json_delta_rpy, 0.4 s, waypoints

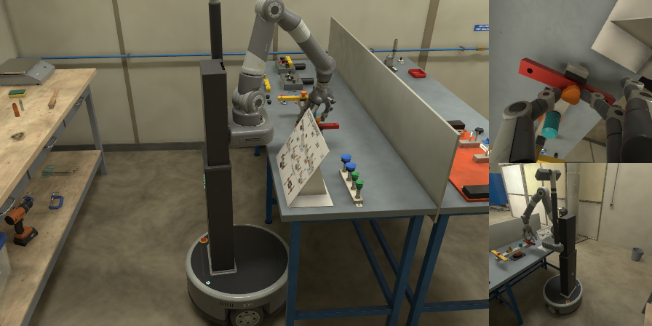R 429 117 165, -2 8 -100, -95 -31 0, 31, tips 0 -29 176, 30 98 175, 0 26 178, -30 94 176. Base. Camera -217 -1758 1078, 12 85 -51, 99 -15 -1

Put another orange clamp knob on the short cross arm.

{"arm": {"position": {"x": -0.3, "y": 0.0, "z": -1.2}, "rotation": {"roll": -0.3, "pitch": -0.1, "yaw": 4.0}, "grip": 0.33, "thumb": {"thumb_x": 0.0, "thumb_y": -10.8, "thumb_z": 0.1}, "index": {"index_x": 0.0, "index_y": 12.1, "index_z": -6.9}, "middle": {"middle_x": 0.0, "middle_y": 10.2, "middle_z": -0.2}, "ring": {"ring_x": 0.0, "ring_y": 14.5, "ring_z": -8.0}}, "base": {"forward": 0.1, "left": 0.1, "turn_left": 0.0}}
